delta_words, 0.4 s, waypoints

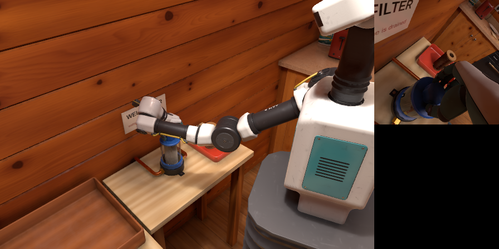R -103 764 998, 0 100 0, 64 1 77, 43, tips 14 17 124, 22 75 126, 3 74 126, -13 66 122, -28 69 109. Base. Camera 956, -2 58 81, 100 4 0

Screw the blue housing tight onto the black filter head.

R near 1 ccw 44 open 16t501493500i500508500m501510500r500516500l501515500 B500500500
